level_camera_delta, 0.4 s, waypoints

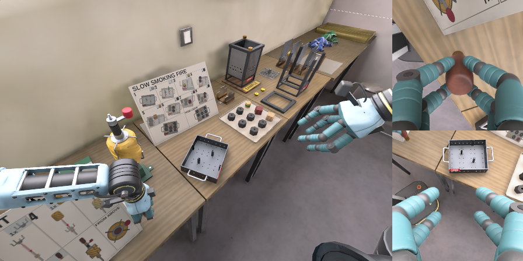R 290 320 286, -54 81 23, 39 0 92, 45, tips 19 -31 131, 19 31 131, -19 31 131, -19 -31 131. L -167 576 184, 0 100 0, -27 0 96, 9, tips 20 14 130, 19 -11 130, -19 -10 130, -19 14 130. Base. Head -13 47. Camera 689, 0 73 68, 100 0 0

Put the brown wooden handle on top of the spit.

R500500500t500500501i500500500m500500500r500500500 L479360540500490500491t499484493i500525486m501523487r501475487 B500500500
